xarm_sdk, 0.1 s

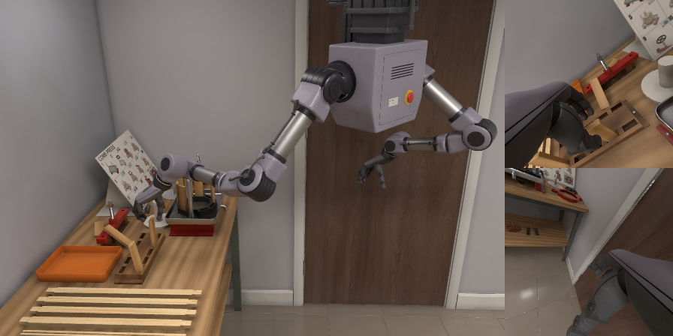R 161 -270 90, -9 14 -99, 100 2 -9, 96, tips 15 -12 123, 26 105 124, 5 106 125, -16 106 122, -40 102 103. L 473 606 135, -1 0 -100, -70 -71 1, 36, tips 15 -20 124, 23 -72 126, 5 -71 125, -11 -40 66, -27 -38 59. Base. Camera -770 1191 815, 71 -61 -36, -66 -75 -3
right.set_servo_cartesian([161.5, -269.7, 90.3, -175.0, -7.9, 90.6])
right.set_gripper_position(850)
right.move_thumb(15.0, -12.1, 123.1)
right.move_index(25.9, 105.4, 124.4)
right.move_middle(5.0, 106.3, 125.3)
right.move_ring(-16.1, 106.2, 121.7)
right.move_little(-39.7, 102.0, 103.2)
left.set_servo_cartesian([472.7, 606.1, 135.3, 179.4, 0.3, -44.5])
left.set_gripper_position(323)
left.move_thumb(14.7, -19.9, 124.4)
left.move_index(22.7, -71.6, 125.5)
left.move_middle(5.0, -71.1, 125.4)
left.move_ring(-11.3, -40.3, 65.9)
left.move_little(-27.1, -37.6, 59.3)
base.move(0.0, 0.0, 0.0)

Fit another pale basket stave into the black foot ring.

right.set_servo_cartesian([161.5, -269.6, 90.3, -175.0, -8.0, 90.6])
right.move_thumb(15.0, -12.0, 123.1)
right.move_ring(-16.1, 106.2, 121.8)
left.set_servo_cartesian([472.3, 606.8, 126.5, 179.8, 0.3, -44.5])
left.set_gripper_position(248)
left.move_thumb(14.7, -23.9, 124.4)
left.move_index(21.7, -65.5, 125.5)
left.move_middle(5.0, -66.1, 125.4)
left.move_ring(-11.4, -40.2, 66.0)
left.move_little(-27.5, -38.4, 58.6)
